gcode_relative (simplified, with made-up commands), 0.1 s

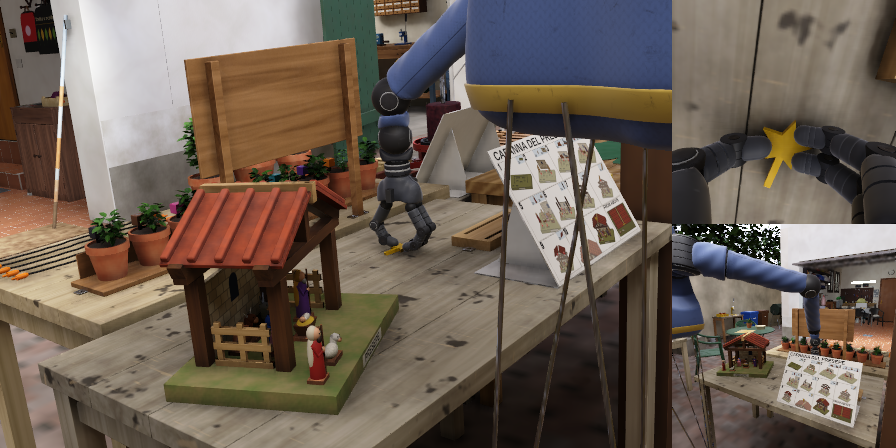R 838 -431 9, 0 0 -100, -98 -22 0, 21, tips 0 -24 159, 15 19 159, -15 19 160. Base. Camera -355 817 554, 73 -64 -26, -67 -73 -9

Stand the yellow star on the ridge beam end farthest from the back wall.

G91 G1 X-0.4 Y0.1 Z6.1 A0.0 B0.0 C0.0 S5.9
